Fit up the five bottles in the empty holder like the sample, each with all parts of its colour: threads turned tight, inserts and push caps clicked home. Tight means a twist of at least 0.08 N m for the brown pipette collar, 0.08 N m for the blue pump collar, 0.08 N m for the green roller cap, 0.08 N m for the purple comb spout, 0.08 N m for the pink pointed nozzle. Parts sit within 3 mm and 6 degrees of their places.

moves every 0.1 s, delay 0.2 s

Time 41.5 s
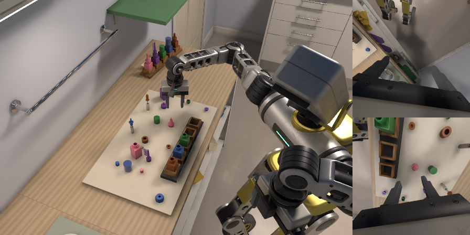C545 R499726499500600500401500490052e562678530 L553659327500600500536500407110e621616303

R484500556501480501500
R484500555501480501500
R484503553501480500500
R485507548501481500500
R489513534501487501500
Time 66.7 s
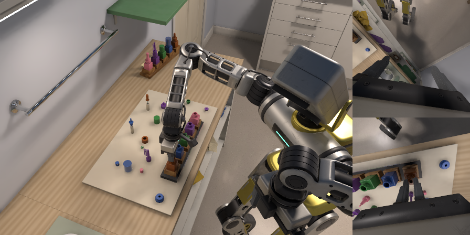C545 R498730427500600500468500405013e514659495 L553659327500600500536500407110e621616303

R500511501
R500511501
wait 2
R500503501
R499495503500500499515
R496488513
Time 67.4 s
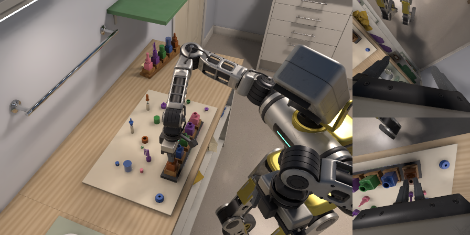C545 R498730427499600500468499405013e514659495 L554659327500600500536500407110e621616303

R492484526500501500500
R487489540
R484495549500502500500
R483498552e528507531
R483499553500502500500e527506526
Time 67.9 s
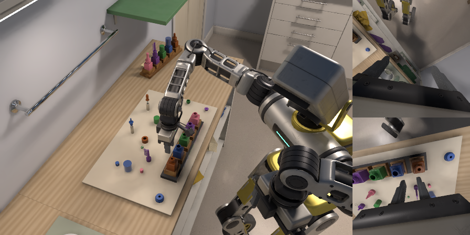C545 R494725438500600500468500405028e520660504 L553659326500600500536500407110e621616303

R482499553501502500500
R482499553501502500500
R482499553500502500500
R483499553500502500500
R483498553501502500500
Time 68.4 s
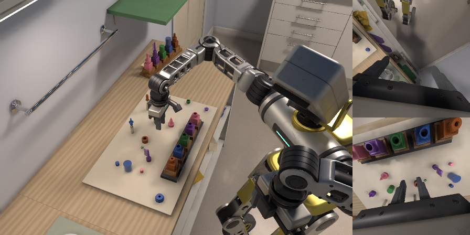C545 R484724467500600500464500407028e534665519 L553659327500600500536500407110e621616303

R483499553501502500500
R482499553501502501500
R482499553501502501500
R483500551500502500500
R484501546500502500500
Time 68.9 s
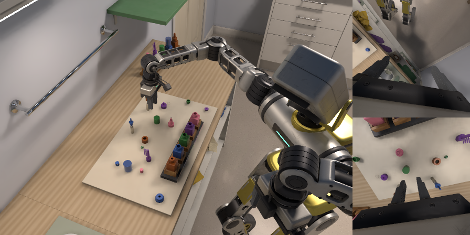C545 R474723497500600500460500408028e541668523 L553659327500600500536500407110e621616303

R488505534501502500500
R492508522
R496506510
hold
R499500500
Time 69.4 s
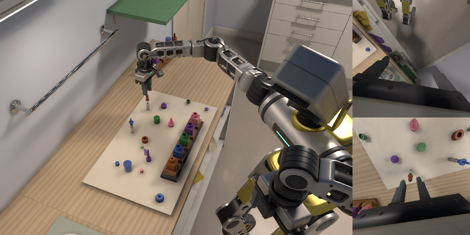C545 R467725519501600500457500410028e538668522 L553659327500600500536500407110e621616303

hold
hold
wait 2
R500506499
R500513499
R500517500
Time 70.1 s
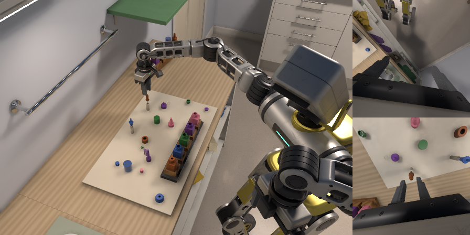C545 R466726520500600500457500410028e538668521 L553659327500600500536500407110e621616303

R500518500
R500516500
R500511500
R500506500
hold
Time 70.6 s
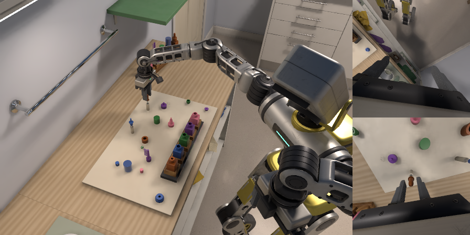C545 R466734520500600500457500410028e537669521 L553659327500600500536500407110e621616303

hold
R500500500500500500472
hold
hold
hold
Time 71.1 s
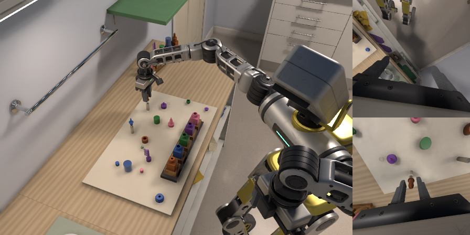C545 R466736520500600500457500410017e537669521 L553659327500600500536500407110e621616303

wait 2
R500491500
R500481500
R500475500
R501473498
R505476485
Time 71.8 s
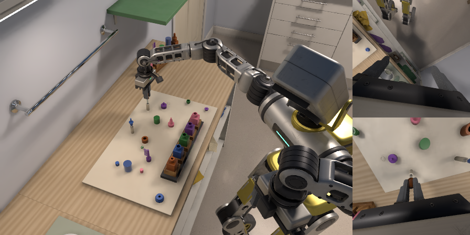C545 R466732520500600500457500410011e538668521 L553659327500600500536500407110e621616303

R510480471
R514485459
R516490451500499500500
R517492447
R517493447
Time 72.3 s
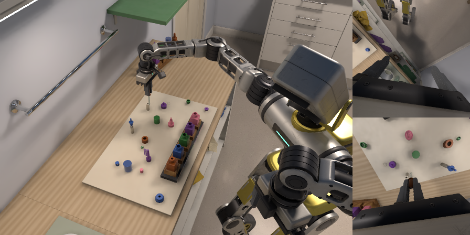C545 R470720508500600501457501410011e541668523 L553659327500600500536500407110e621616303

R517493447
R518493447499499499500
R518492446e485491489
R517493447
R517492447499499500500
